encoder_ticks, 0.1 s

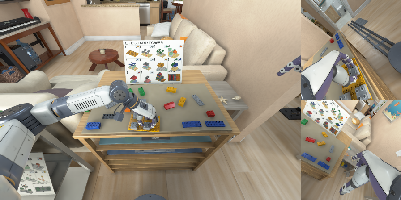R joints 47 74 9 119 84 -115 27, 391 -420 328, 0 0 -100, 100 0 0, 72, tips 15 -12 123, 15 105 124, 6 44 74, -10 40 66, -21 39 60. L joints 70 37 -77 111 90 -63 -24, 435 16 49, 0 1 -100, 6 100 1, 28, tips 15 -24 124, 24 -67 125, 7 -67 125, -10 -42 58, -22 -41 52. Torso joints 606. Base. Head 0 45. Camera 131 0 520, 71 0 -71, 0 -100 0
2580,2885,2154,3397,3006,745,2360,72,15,-12,123,15,105,124,6,44,74,-10,40,66,-21,39,60,2844,2469,1174,3317,3068,1335,1773,28,15,-24,124,24,-67,125,7,-67,125,-10,-42,58,-22,-41,52,606,0,0,2048,2049,2559

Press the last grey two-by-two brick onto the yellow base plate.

2580,2884,2154,3397,3006,745,2360,72,15,-12,123,16,106,124,6,43,75,-10,40,66,-21,39,60,2842,2469,1173,3316,3066,1336,1773,13,16,-31,123,23,-64,125,7,-63,124,-11,-42,58,-21,-40,52,606,0,0,2048,2048,2559
